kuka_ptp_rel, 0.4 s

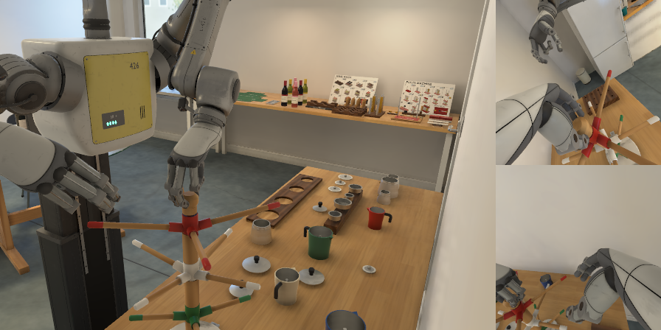R joints -20 81 30 111 -71 56 -155, 464 -401 492, 5 64 -77, 100 -9 -1, 58, tips 13 14 134, 26 88 136, 7 88 135, -11 43 71. L joints 137 17 -121 116 147 4 -13, 457 -170 397, -1 0 -100, -11 99 0, 33, tips 14 -24 134, 25 -73 135, 7 -74 135, -10 -43 70. Torso joints 902. Base. Camera 905 -744 727, -45 83 -34, 87 48 2

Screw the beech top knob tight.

R: PTP_REL {A1 0.20, A2 0.17, A3 -0.29, A4 -0.06, A5 0.01, A6 -0.12, A7 0.08}
R: GRIP(58.4)
L: PTP_REL {A1 -6.92, A2 4.42, A3 5.35, A4 -1.45, A5 -7.86, A6 -7.75, A7 -4.51}
L: GRIP(16.1)
L: SET_thumb({thumb_x 0.3, thumb_y -4.2, thumb_z -0.9})
L: SET_index({index_x 0.0, index_y 3.1, index_z -0.8})
L: SET_middle({middle_x 0.0, middle_y 3.4, middle_z -0.9})
L: SET_ring({ring_x 0.0, ring_y -0.1, ring_z -2.7})
